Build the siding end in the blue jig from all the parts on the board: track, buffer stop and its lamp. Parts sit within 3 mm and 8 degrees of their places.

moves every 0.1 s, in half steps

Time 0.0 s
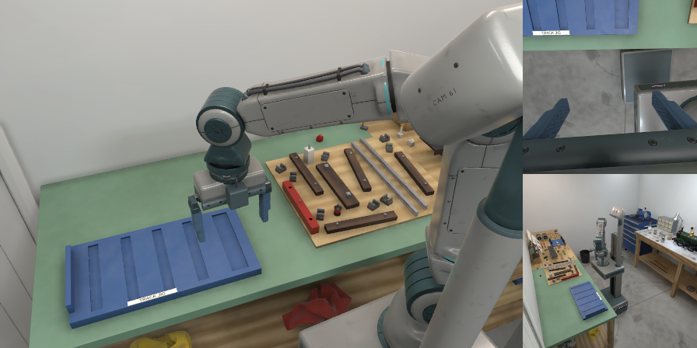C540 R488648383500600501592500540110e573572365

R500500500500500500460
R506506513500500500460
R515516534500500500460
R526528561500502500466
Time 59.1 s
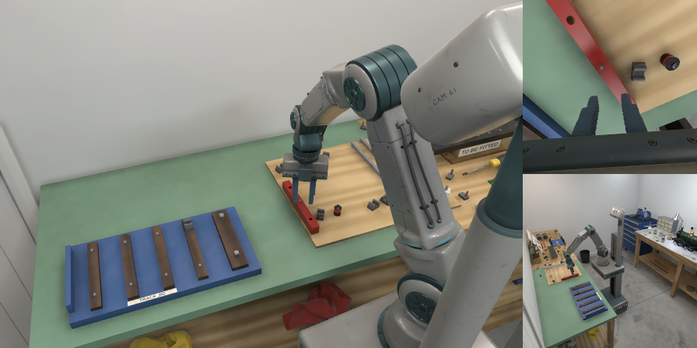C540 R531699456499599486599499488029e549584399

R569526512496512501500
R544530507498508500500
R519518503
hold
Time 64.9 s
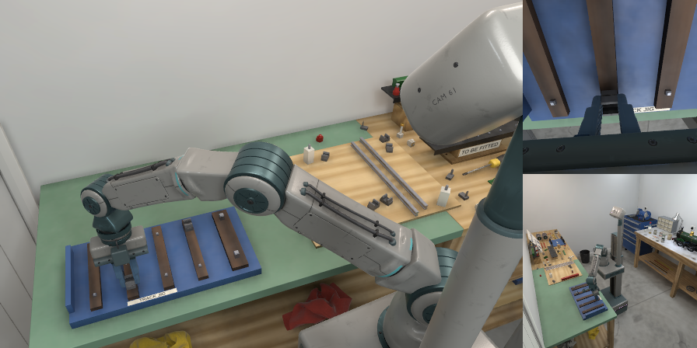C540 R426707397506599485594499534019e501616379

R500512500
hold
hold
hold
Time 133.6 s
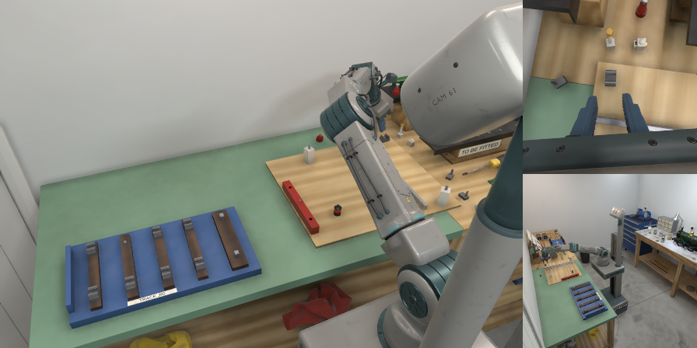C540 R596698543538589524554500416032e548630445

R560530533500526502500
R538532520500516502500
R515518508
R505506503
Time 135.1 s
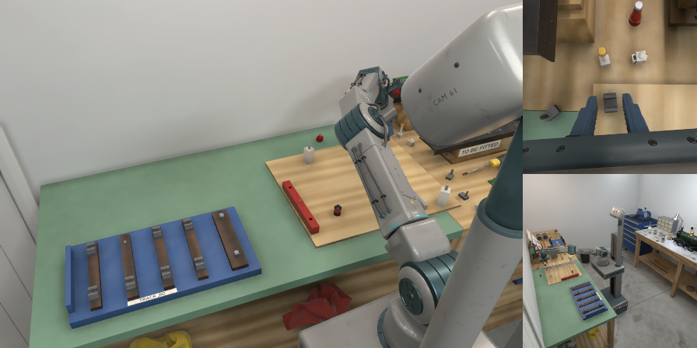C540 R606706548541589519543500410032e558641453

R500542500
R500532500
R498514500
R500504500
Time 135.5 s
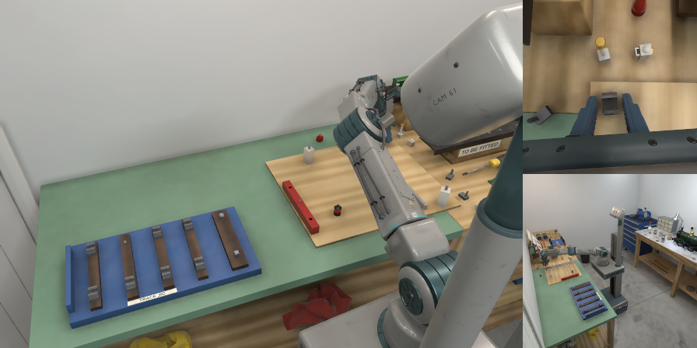C540 R606712548541589519543500410032e557644453

R500502500
R500500500500500500468
R500500500
hold
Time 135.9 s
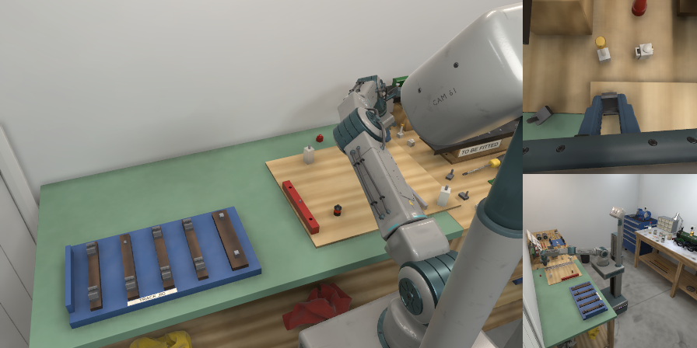C540 R606712548541589519543500410019e558644453

hold
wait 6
R493478493500498500500
R479454485500494500500
R453442471500488500500
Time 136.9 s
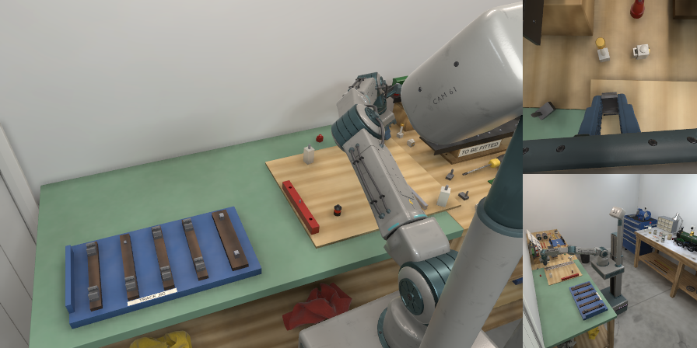C540 R605709547541589520544500410019e555640451

R428448457500482500500e429432450
R415460447500480500500
R410470443500480500500
R408480444498480500500
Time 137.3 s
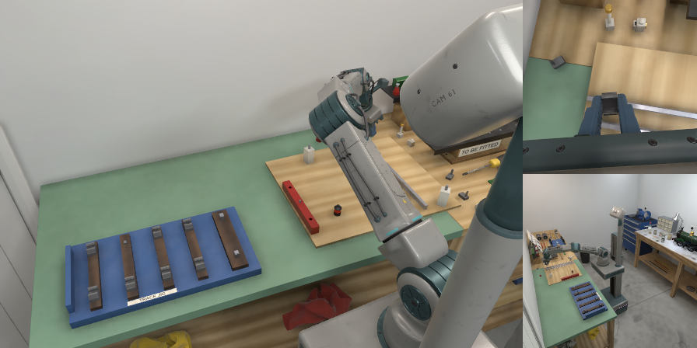C540 R586698536537589527558500418019e540625439

R408486444498480500500
R408488442500480500500
R408490442500480500500
R406494442498480500500e453470432
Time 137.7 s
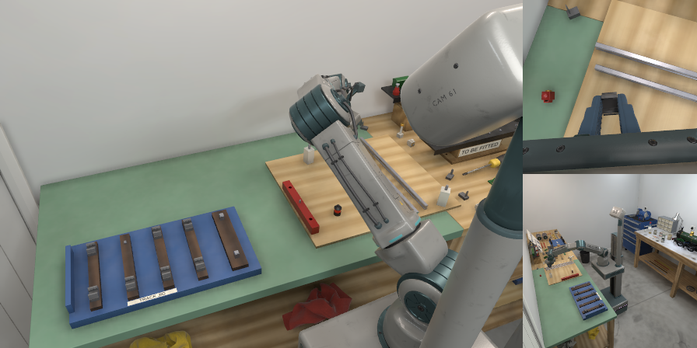C540 R566696524532589532570500428019e529614424

R406498442498480500500e455474434
R408498442500480500500e463474435
R408498442500480500500e470476436
R408500442500480500500e474478437
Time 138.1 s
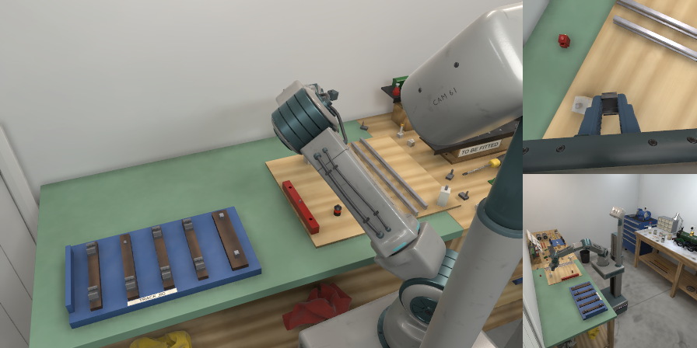C540 R545695511527589536580500440019e520608409

R406500442500480500500
R408500442500480500500
R408500442500480500500
R406500442498480500500
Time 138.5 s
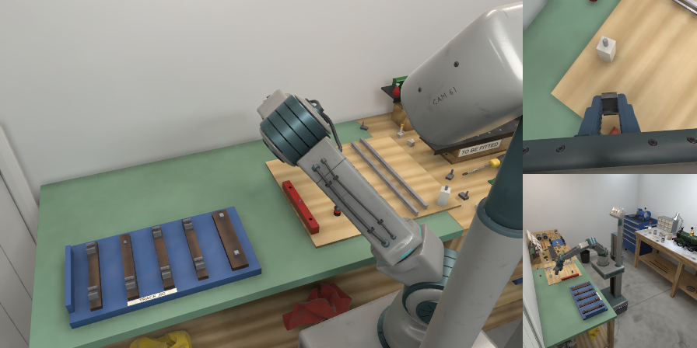C540 R527695500522589540587500451019e515604395

R408500442498480500500
R408500442500480500500
R406500442500480500500
R406500442500478500500
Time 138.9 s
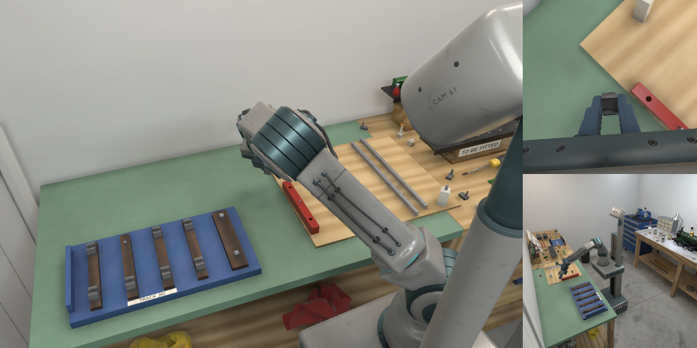C540 R504695486515589543595500467019e512603384

R406500442500478500500e484506450
R408498442500480500500
R408498440500480500500
R408500442498480500500
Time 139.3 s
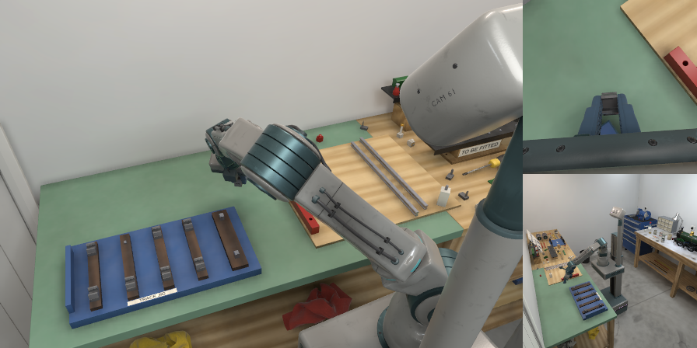C540 R483695473508589545599499483019e509604373

R406500442498480500500
R406500442500480500500
R408500440500478500500
R408500440500478502500
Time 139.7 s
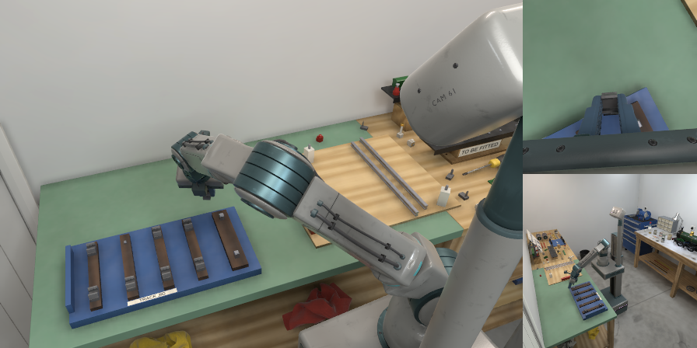C540 R462695460502589545600499499019e506607366

R408502442500480502500
R406504442500480500500e478528475
R406502442500480500500e478530477
R408504440500480500500e479530483
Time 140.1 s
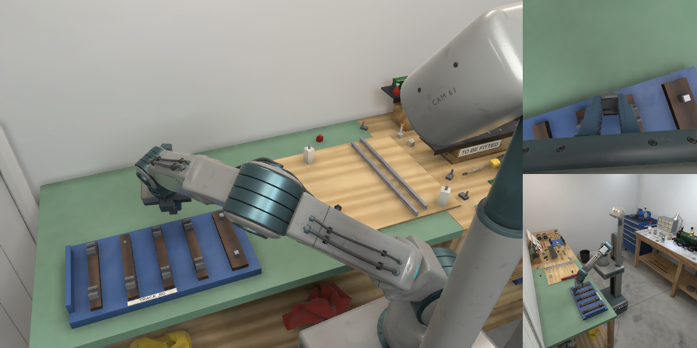C540 R444696448495589545599499512019e502612361

R408506442500478502500e480532489
R408510442500478502500
R412514443500480500500
R430520456500486500500
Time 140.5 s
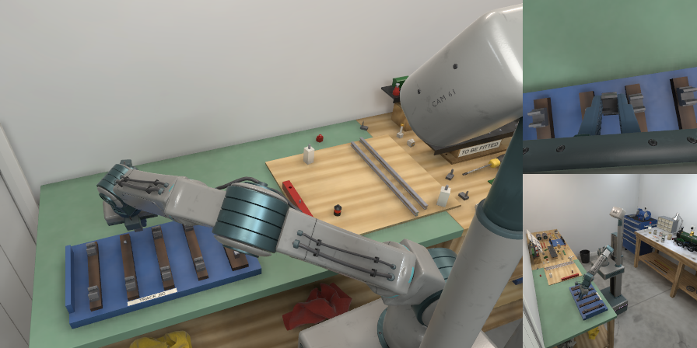C540 R421698434488589543596499529019e497620359

R453522473498492502500
R478514487498496502500
R495504497
hold
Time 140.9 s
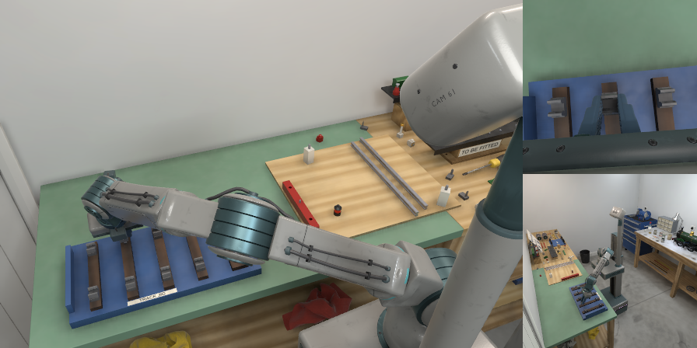C540 R414702430485589542594500533019e495625360

hold
R500506500502498500500
R500514500504498499500
R500518500
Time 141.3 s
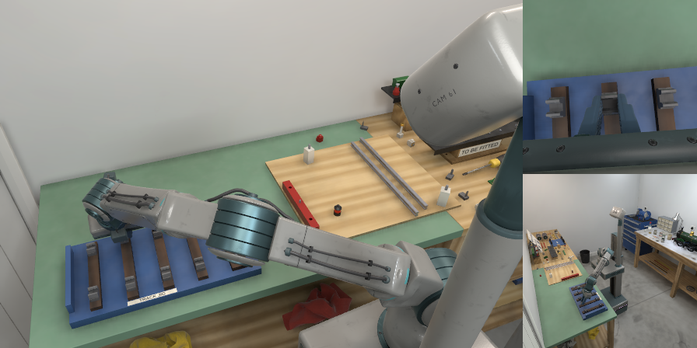C540 R414703430485589543594499534019e494625359

R500516500502500500500
R500514502
R502510500
R502506500
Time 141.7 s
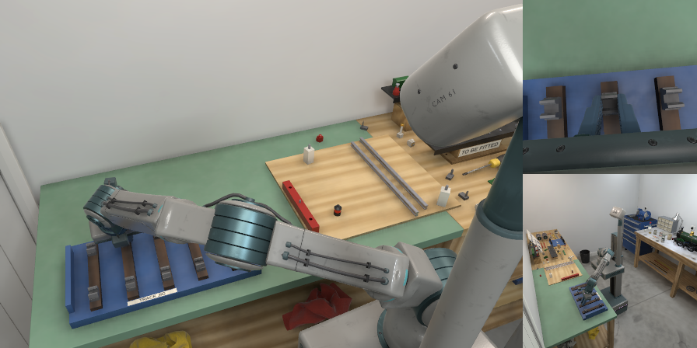C540 R414706430485589544594499534019e494627359

hold
hold
R500500500500500500510
hold
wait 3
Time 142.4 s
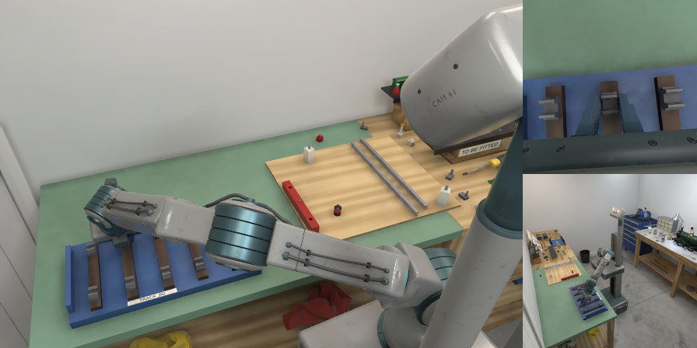C540 R414707430485588544594499534029e494627359

hold
hold
hold
R500474502
R506450501
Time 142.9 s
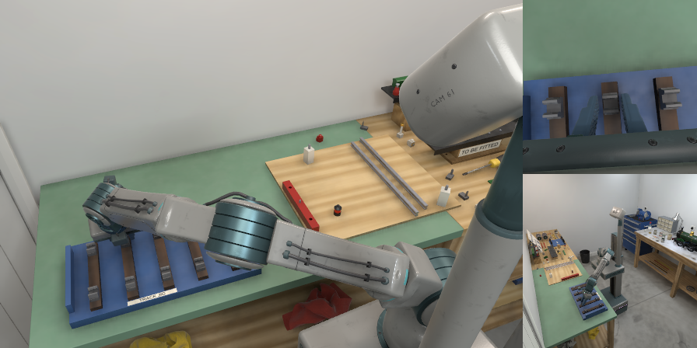C540 R414703430485588544594499534029e494626359

R533440507496500499500
R563446512493500497493
R586462521493500497500
R600480521493500497500e548430498
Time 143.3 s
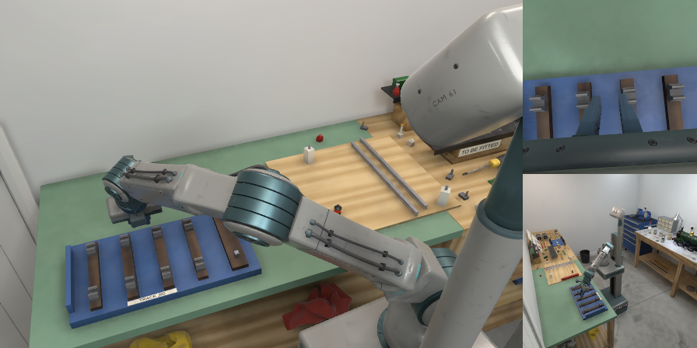C540 R426694433486590541594499534022e502613359

R605492522491500497500e549436502
R605494522491500497500
R605496524493500497500
R607498522493500497500
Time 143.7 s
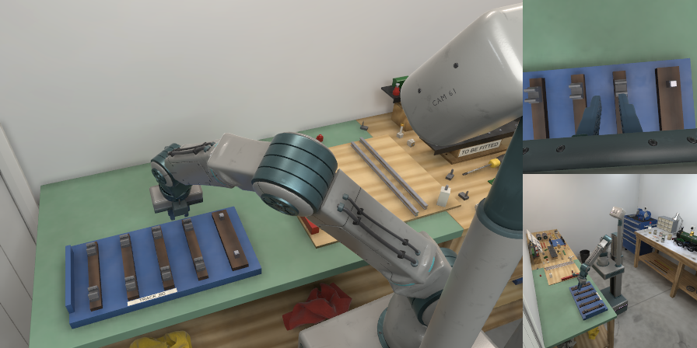C540 R452692438488593535594499534022e513599361

R607498522491500495500
R605498524491500495500
R605500524493500497500
R605502524493500497500
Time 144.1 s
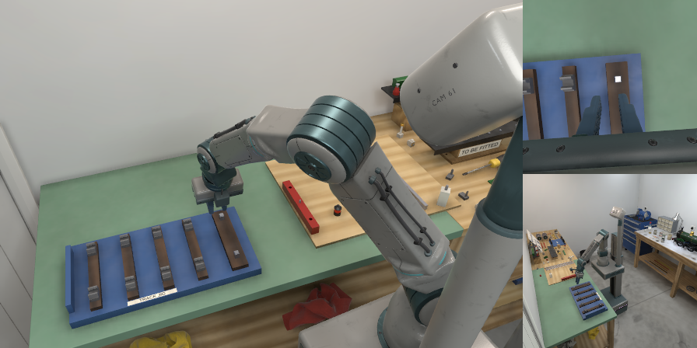C540 R476692443490595530594499535022e526589367

R605500524493500497500
R605500524493500497500
R605500522491500497500e548476523
R605500522491500495500
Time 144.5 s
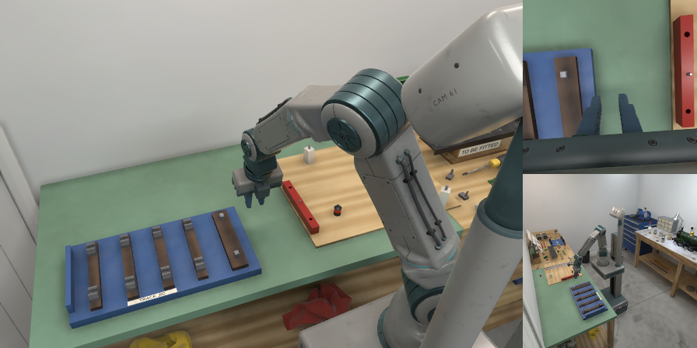C540 R499692448492597524594499535022e538582373

R605500524493500495500
R605500524493500497500
R605500524493500497500
R605500522493500497500
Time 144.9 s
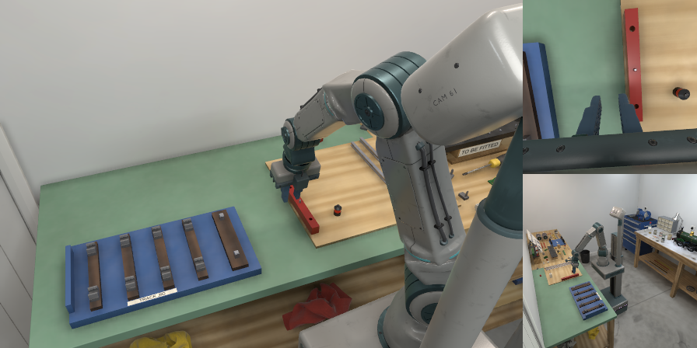C540 R522692453494598519594499535022e548578378

R605500522491500497500
R605500524491502497500
R605500524493502497500
R603500524493500497500
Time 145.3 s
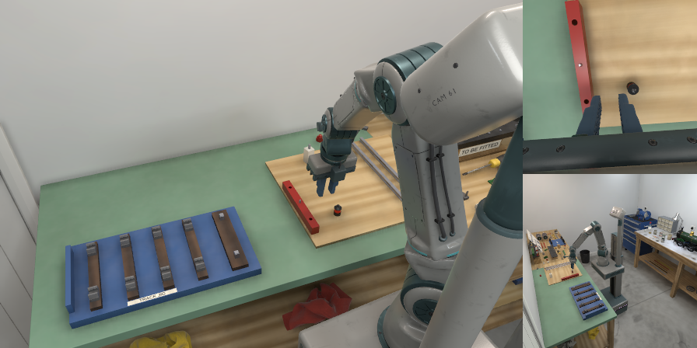C540 R543692457496599514594499534022e556577383

R605500524493500497500
R605502526493500495500e507506531
R605502524493500495500e504508536
R603502524493500497500e508510541
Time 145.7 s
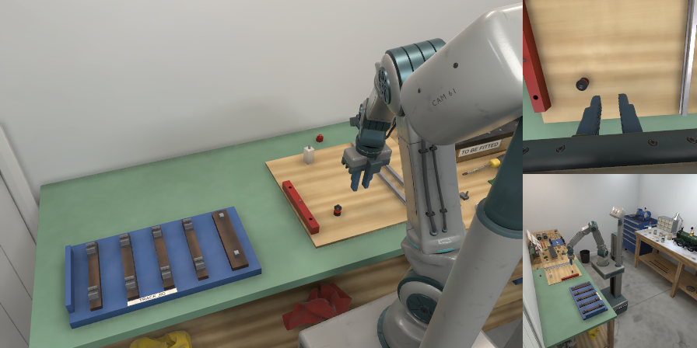C540 R566693462498600508594499535022e559578390

R605502524493500497500e511512545
R605502524493500497500e512516549
R605504524493500497500
R601508523493500497500
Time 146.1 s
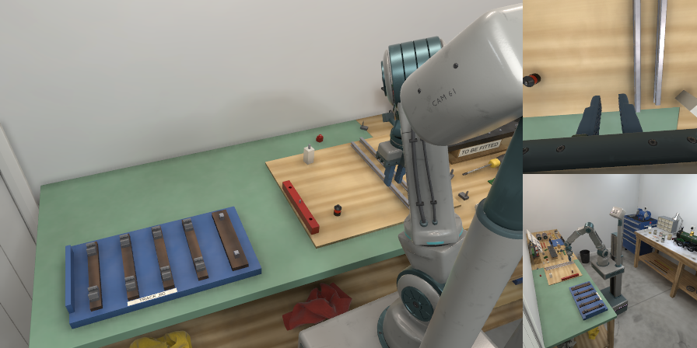C540 R592693468500600502594499535022e562581401

R582512520495500497500
R557512513
R527508506
R508502501500500500500
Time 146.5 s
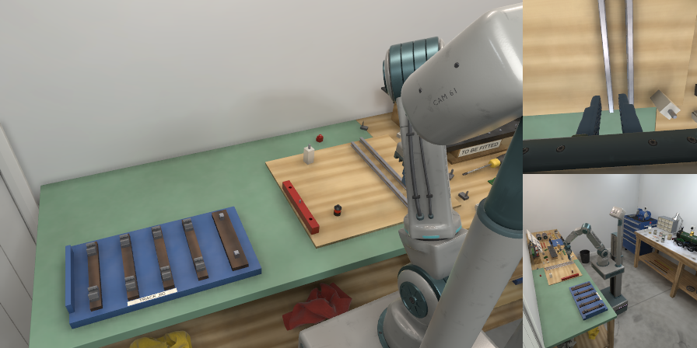C540 R603696470501600500594499535022e565584409

hold
hold
R492506524
R481514549
